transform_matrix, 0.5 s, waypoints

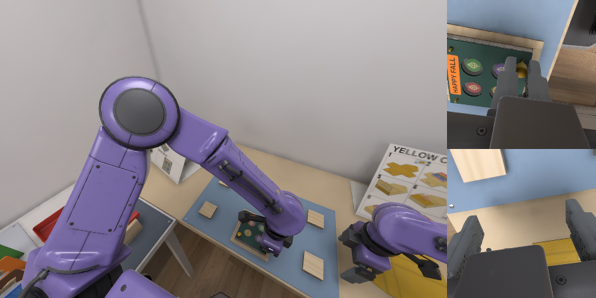R 386 -248 72, 0 0 -100, 100 -9 0, 94. L 336 -31 59, 0 0 -100, -100 9 0, 13. Base. Camera 129 32 591, 71 29 -64, 38 -92 0
right matrix: 0.095 0.995 0.003 0.386 0.995 -0.095 0.004 -0.248 0.004 0.003 -1.000 0.072; gripper: 0.094
left matrix: -0.095 -0.996 0.000 0.336 -0.996 0.095 -0.001 -0.031 0.001 -0.001 -1.000 0.059; gripper: 0.013
base: 0.000 0.000 0.000

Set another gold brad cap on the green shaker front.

right matrix: 0.095 0.995 0.003 0.387 0.995 -0.095 0.003 -0.248 0.003 0.003 -1.000 0.072
left matrix: -0.096 -0.995 -0.002 0.334 -0.995 0.096 0.000 -0.028 0.000 0.002 -1.000 0.053; gripper: 0.000
